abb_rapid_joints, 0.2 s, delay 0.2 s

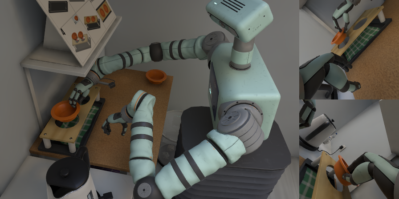R joints 60 40 -46 83 101 -32 -28, 619 -30 952, 33 46 -82, 37 74 56, 0, tips 13 34 104, 14 45 105, 3 43 105. L joints 56 37 -50 126 75 -125 113, 443 66 923, 0 0 -100, -99 12 0, 40, tips 12 -13 105, 18 -66 106, 3 -66 106. Torso joints 236. Base. Camera 331 772 1692, 0 -77 -64, -100 -6 7
T_ROB_R: MoveAbsJ [59.6,40.3,-46.5,82.6,101.5,-32.2,-28.0], vmax, fine, tool0;
T_ROB_R: g_MoveTo 0.0;
T_ROB_R: Set_thumb [13.1,34.0,103.5];
T_ROB_R: Set_index [14.5,44.6,104.6];
T_ROB_R: Set_middle [2.8,42.8,105.0];
T_ROB_L: MoveAbsJ [56.1,37.1,-49.8,125.9,74.5,-125.4,113.4], vmax, fine, tool0;
T_ROB_L: g_MoveTo 40.3;
T_ROB_L: Set_thumb [12.5,-13.0,104.7];
T_ROB_L: Set_index [18.0,-65.5,105.8];
T_ROB_L: Set_middle [3.0,-66.1,105.7];
Set_torso [236.2];
Set_base [0.0,0.0,0.0];

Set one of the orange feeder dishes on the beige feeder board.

T_ROB_R: MoveAbsJ [60.5,40.4,-51.2,82.9,94.3,-29.4,-25.9], vmax, fine, tool0;
T_ROB_R: Set_thumb [11.1,49.0,96.5];
T_ROB_R: Set_index [16.8,29.6,97.1];
T_ROB_R: Set_middle [3.6,37.3,101.9];
T_ROB_L: MoveAbsJ [55.9,37.1,-49.8,125.8,74.2,-125.2,113.1], vmax, fine, tool0;
T_ROB_L: g_MoveTo 40.6;
T_ROB_L: Set_thumb [12.6,-12.3,104.7];
T_ROB_L: Set_index [18.0,-65.6,105.8];
T_ROB_L: Set_middle [3.1,-66.3,105.6];
Set_torso [237.0];
Set_base [0.1,0.1,0.0];
